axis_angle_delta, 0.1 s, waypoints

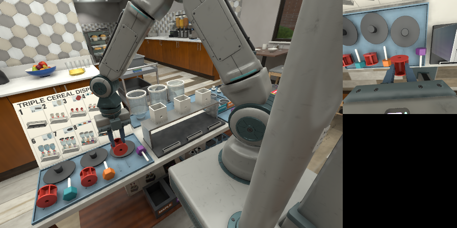R 366 331 131, -1 7 -100, 9 -99 -7, 27. Base. Camera -144 337 502, 78 -37 -50, -46 -88 -7

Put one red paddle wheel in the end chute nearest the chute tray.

position: 0.7 -4.7 10.0; rotation: -0.99 0.10 -0.13 1.0; gripper: 1.9
base: 0.0 0.0 0.0
